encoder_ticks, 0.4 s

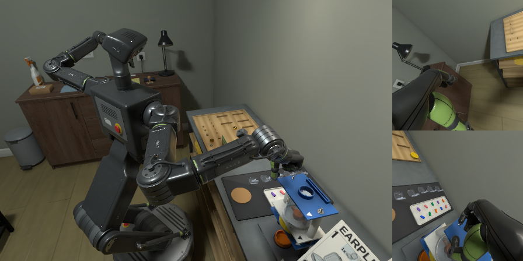R joints 90 139 -74 107 106 -64 -26, 161 -631 287, 6 -12 -99, 99 -15 7, 16, tips 17 25 106, 17 69 108, 7 44 74, -10 40 66, -22 39 59. L joints 61 115 -35 112 109 -75 7, 312 482 385, 0 0 -100, -100 0 0, 96, tips 15 12 123, 21 -106 124, 4 -106 125, -13 -107 122, -28 -104 102. Torso joints 394. Base. Camera -415 -793 815, 61 57 -55, 67 -74 -3
3068,3624,1202,3263,3251,1315,1757,16,17,25,106,17,69,108,7,44,74,-10,40,66,-22,39,59,2746,3355,1653,3318,3284,1197,2124,96,15,12,123,21,-106,124,4,-106,125,-13,-107,122,-28,-104,102,394,0,0,2048

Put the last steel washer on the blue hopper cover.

3088,3607,1121,3408,3247,1363,1744,16,17,25,106,18,68,107,7,44,74,-10,41,65,-22,40,59,2747,3355,1652,3318,3284,1197,2124,96,15,12,123,21,-106,124,4,-106,125,-13,-107,122,-28,-104,102,394,0,0,2048
